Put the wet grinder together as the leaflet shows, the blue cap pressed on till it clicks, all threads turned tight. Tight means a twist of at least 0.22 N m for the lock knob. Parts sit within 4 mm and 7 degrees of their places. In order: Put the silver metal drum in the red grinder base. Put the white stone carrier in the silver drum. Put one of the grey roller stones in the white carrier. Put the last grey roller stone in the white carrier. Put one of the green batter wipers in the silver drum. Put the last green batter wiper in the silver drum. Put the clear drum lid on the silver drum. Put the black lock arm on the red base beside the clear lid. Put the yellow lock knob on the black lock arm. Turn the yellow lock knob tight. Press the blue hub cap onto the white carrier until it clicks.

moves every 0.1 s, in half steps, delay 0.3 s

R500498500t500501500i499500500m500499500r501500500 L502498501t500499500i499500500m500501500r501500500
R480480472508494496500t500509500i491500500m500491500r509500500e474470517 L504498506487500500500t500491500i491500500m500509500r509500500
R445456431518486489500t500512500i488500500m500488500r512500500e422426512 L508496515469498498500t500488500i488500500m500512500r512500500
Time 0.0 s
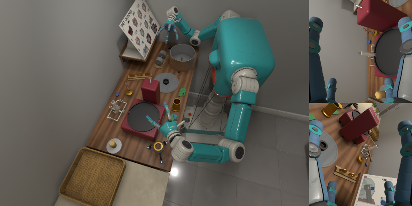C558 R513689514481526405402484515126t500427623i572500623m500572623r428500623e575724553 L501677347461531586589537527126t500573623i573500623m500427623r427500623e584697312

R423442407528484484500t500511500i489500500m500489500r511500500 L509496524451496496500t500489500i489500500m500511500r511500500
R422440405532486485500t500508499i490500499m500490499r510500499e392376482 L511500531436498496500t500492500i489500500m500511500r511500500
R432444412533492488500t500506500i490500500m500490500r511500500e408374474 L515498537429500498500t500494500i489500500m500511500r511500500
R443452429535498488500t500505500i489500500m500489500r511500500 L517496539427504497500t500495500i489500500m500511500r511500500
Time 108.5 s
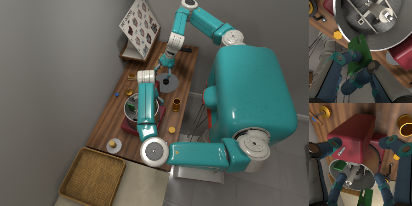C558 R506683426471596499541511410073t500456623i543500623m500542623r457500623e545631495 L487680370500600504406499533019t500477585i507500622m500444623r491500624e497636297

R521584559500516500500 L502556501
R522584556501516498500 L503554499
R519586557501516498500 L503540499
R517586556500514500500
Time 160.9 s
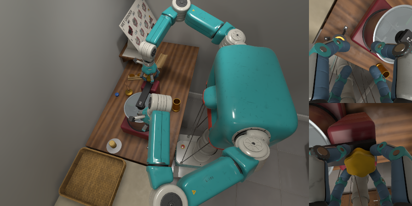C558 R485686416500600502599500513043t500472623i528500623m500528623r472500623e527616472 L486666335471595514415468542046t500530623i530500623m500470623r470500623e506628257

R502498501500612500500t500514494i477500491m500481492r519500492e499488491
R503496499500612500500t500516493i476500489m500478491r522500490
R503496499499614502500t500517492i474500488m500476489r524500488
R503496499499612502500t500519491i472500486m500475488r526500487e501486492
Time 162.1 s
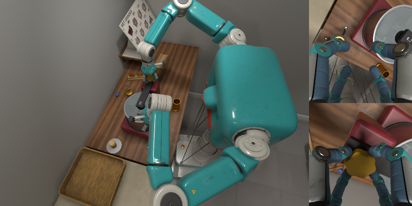C558 R485687416502600501419502441038t500474623i525500623m500526622r474500623e528606467 L486666335471595513415468542046t500530623i530500623m500470623r470500623e506628257

R503496499501610503500e506476487
R503496499499612502500
R503496499500612500500e506472481
R503496499500612500500
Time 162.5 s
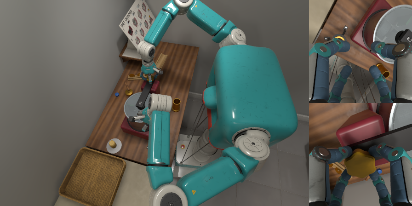C558 R485687416502600500400502510038t500474622i526500623m500526622r474500623e529602464 L486666336472595513415468542046t500530623i530500623m500470623r470500623e506628257

R503496499502612501500
R504496499500612500500e506474477
R504496499500612500500
R504496499500610500500
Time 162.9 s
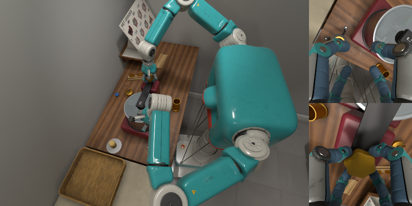C558 R485687416500600499450501587038t500474622i526500623m500526622r474500623e530597460 L486666336471595513415468542046t500530623i530500623m500470623r470500623e506628257

R504496499500606500500e505472466
R503496499502566501500
R503496499502522501500
hold
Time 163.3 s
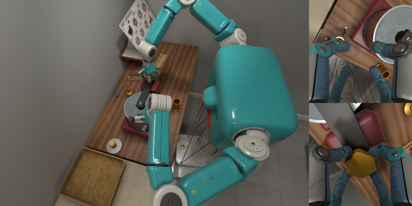C558 R485687416500600499520501598038t500474622i526500623m500526622r474500623e531591454 L486666336471595513415468542046t500530623i530500623m500470623r470500623e506628257

hold
R503496499500530500500t500523488i466500480m501468482r533500481
R503496499500556500500t500524487i465500478m501467480r534500479
R503496499500542500500
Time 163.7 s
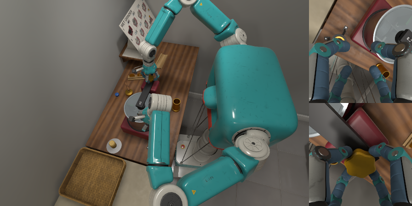C558 R485687416499600500529500596038t500474622i526500623m500526622r474500622e531590452 L486666336471595513415468542046t500530623i530500623m500470623r470500623e506628257

Rm501467480
hold
Rt500525487i464500478m501466479r535500479
Ri464500477m501466479
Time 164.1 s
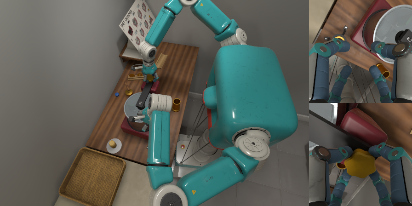C558 R485687416499600500554500584038t500475622i525500623m500526622r474500622e531588450 L486666336471595513415468542046t500530623i530500623m500470623r470500623e506628257

Rm501466479
Rt500513495i480500491m500481492r520500492
R504496499500498500500t500500499i499500500m500499500r501500500
R504496499500496500500t500499500i501500500m500501500r499500500
R503496499500494500500t500498500i502500500m500502500r498500500
R503496499500470500500t500497500i503500500m500503500r497500500
R503498499500424500500t500495500i505500500m500505500r495500500
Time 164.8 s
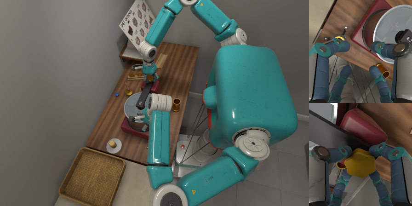C558 R485687416499600500553500585042t500473622i528500623m500527623r473500623e532588450 L486666335471595513415468542046t500530623i530500623m500470623r470500623e506628257

R502498501500394500500i505500500m500505500r495500500e495526534
R501498503500384500500
R502498501500382500500t500498500e494528532
R503498499501382498500r499500500
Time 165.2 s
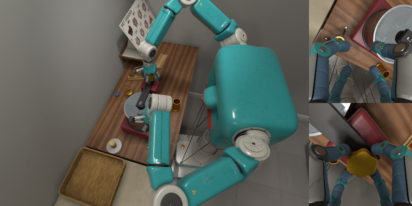C558 R485687416500600500496500600051t500468623i533500623m500533623r468500623e531592455 L486666336471595514415468542046t500530623i530500623m500470623r470500623e506628257

R502496501501382498500e494528523
R502498501498382499500
R500498500498382499500e496526520
R503496499500382500500
